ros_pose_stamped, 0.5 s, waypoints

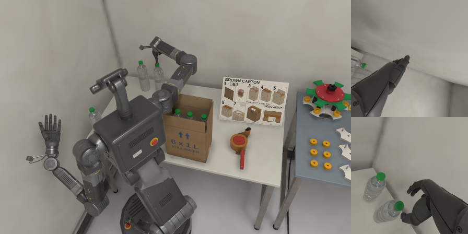R 536 -595 1060, 4 -3 -100, 82 -58 6, 56, tips 14 11 124, 24 82 125, 7 82 125, -10 40 66, -21 39 60. L 346 252 1219, 11 -48 87, -92 27 27, 29, tips 56 -104 74, 27 -141 100, 4 -154 102, -18 -145 97, -40 -123 85. Base. Camera -852 380 2228, 54 -42 -73, -68 -73 -7
right_pose: {position: {x: 0.5361, y: -0.5952, z: 1.0595}, orientation: {x: 0.888, y: 0.460, z: 0.012, w: 0.025}}
right_gripper: {position: 0.0556}
right_thumb: {thumb_x: 0.0145, thumb_y: 0.0115, thumb_z: 0.1240}
right_index: {index_x: 0.0236, index_y: 0.0822, index_z: 0.1253}
right_middle: {middle_x: 0.0067, middle_y: 0.0819, middle_z: 0.1254}
right_ring: {ring_x: -0.0097, ring_y: 0.0399, ring_z: 0.0661}
right_little: {little_x: -0.0211, little_y: 0.0394, little_z: 0.0597}
left_pose: {position: {x: 0.3465, y: 0.2518, z: 1.2194}, orientation: {x: 0.238, y: -0.094, z: 0.555, w: 0.791}}
left_gripper: {position: 0.0288}
left_thumb: {thumb_x: 0.0557, thumb_y: -0.1037, thumb_z: 0.0743}
left_index: {index_x: 0.0265, index_y: -0.1411, index_z: 0.1000}
left_middle: {middle_x: 0.0045, middle_y: -0.1538, middle_z: 0.1017}
left_ring: {ring_x: -0.0181, ring_y: -0.1454, ring_z: 0.0969}
left_little: {little_x: -0.0404, little_y: -0.1230, little_z: 0.0850}
base: {forward: 0.0000, left: 0.0000, turn_left: 0.000}

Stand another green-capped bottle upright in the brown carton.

right_pose: {position: {x: 0.5361, y: -0.5946, z: 0.9956}, orientation: {x: 0.890, y: 0.456, z: 0.011, w: 0.023}}
right_gripper: {position: 0.0559}
right_thumb: {thumb_x: 0.0146, thumb_y: 0.0113, thumb_z: 0.1240}
right_index: {index_x: 0.0236, index_y: 0.0824, index_z: 0.1254}
right_middle: {middle_x: 0.0067, middle_y: 0.0820, middle_z: 0.1253}
right_ring: {ring_x: -0.0097, ring_y: 0.0398, ring_z: 0.0661}
right_little: {little_x: -0.0208, little_y: 0.0394, little_z: 0.0598}
left_pose: {position: {x: 0.3468, y: 0.2515, z: 1.2194}, orientation: {x: 0.238, y: -0.094, z: 0.555, w: 0.791}}
left_gripper: {position: 0.0275}
left_thumb: {thumb_x: 0.0550, thumb_y: -0.1037, thumb_z: 0.0743}
left_index: {index_x: 0.0265, index_y: -0.1411, index_z: 0.0990}
left_middle: {middle_x: 0.0045, middle_y: -0.1537, middle_z: 0.1019}
left_ring: {ring_x: -0.0181, ring_y: -0.1453, ring_z: 0.0970}
left_little: {little_x: -0.0396, little_y: -0.1226, little_z: 0.0854}
base: {forward: 0.0000, left: 0.0001, turn_left: 0.000}
